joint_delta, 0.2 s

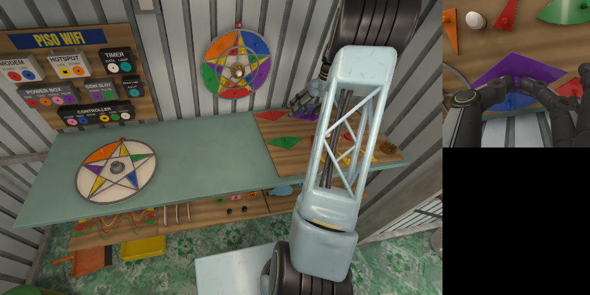R joints 24 37 -10 85 8 58 -111, 704 -382 102, 1 1 -100, 27 96 1, 6, tips 0 -15 175, 30 102 173, 0 14 178, -30 102 173. Torso joints 334. Base. Camera 17 188 723, 65 -13 -75, -19 -98 0

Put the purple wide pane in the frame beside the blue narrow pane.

R442464476559504482577494t500515494i500496502m500477489r500496502 B500500500
